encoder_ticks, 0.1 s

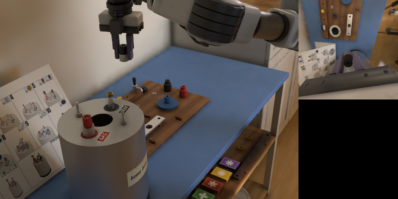R joints -69 109 82 105 70 92 -134, 699 110 332, 0 0 -100, -99 -10 0, 27. Torso joints 631. Base. Camera 215 1001 776, 36 -78 -51, -92 -39 -5
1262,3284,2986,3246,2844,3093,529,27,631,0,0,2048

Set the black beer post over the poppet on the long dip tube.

1222,3300,2977,3233,2827,3101,462,0,630,0,0,2048
